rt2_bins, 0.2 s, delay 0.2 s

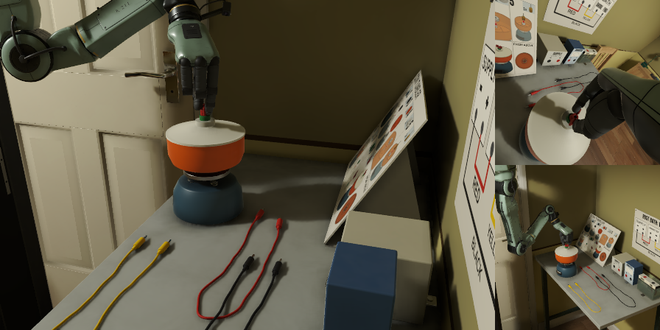R 490 88 239, 1 1 -100, 61 -80 0, 3, tips 9 40 148, 23 71 149, 8 52 87, -13 49 78. Base. Camera 900 -730 485, -34 86 -38, 93 36 -1

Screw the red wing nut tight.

0 128 128 128 128 128 128 239 127 124 128 128 132 129 128 128 129 128 128 129 128 128 128
